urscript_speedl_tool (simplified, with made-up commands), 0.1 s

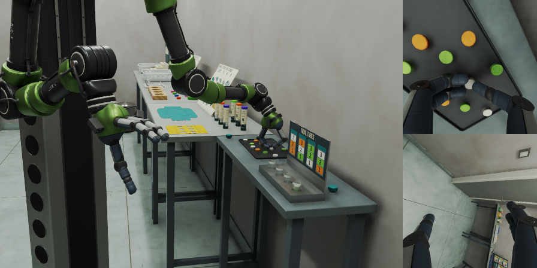R -106 254 732, 65 54 -54, 42 -84 -34, 126, tips 0 -75 146, 12 74 147, -12 74 147. L 304 472 1574, 6 100 -4, 85 -7 -53, 7, tips 0 13 129, 12 -11 130, -12 -13 131. Base. Camera 484, 1 26 97, 100 -3 0

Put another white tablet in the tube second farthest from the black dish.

right: speedl(in_tool([0.000, 0.000, 0.000, 0.00, 0.00, 0.00]), a=5)
right: rq_move(0)
right: set_thumb([0.000, 0.000, 0.000])
right: set_index([0.000, 0.000, 0.000])
right: set_middle([0.000, 0.000, 0.000])
left: speedl(in_tool([-0.092, 0.025, -0.061, 0.01, -0.01, -0.09]), a=5)
left: rq_move(255)
left: set_thumb([0.000, -0.015, -0.001])
left: set_index([0.000, 0.000, 0.000])
left: set_middle([0.000, 0.010, 0.001])
set_base([0.000, 0.000, 0.00])
